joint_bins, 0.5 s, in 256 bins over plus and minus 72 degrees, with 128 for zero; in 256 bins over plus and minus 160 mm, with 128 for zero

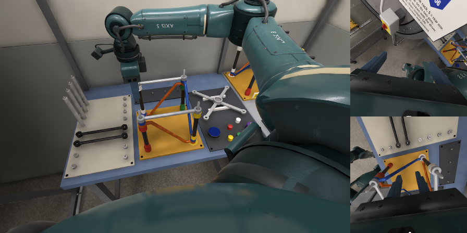R joints 95 48 -96 93 -86 87 -15, 496 -243 207, 0 1 -100, 87 -50 -1, 36. L joints 77 128 7 126 151 -110 41, 107 322 525, 54 -2 -84, 9 -99 8, 110. Torso joints 489. Base. Head -42 48. Camera 88 -53 559, 50 -45 -74, -67 -74 0

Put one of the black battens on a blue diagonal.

117 90 122 102 124 115 141 83 126 129 129 126 128 128 127 255 124 128 128 128 128 128
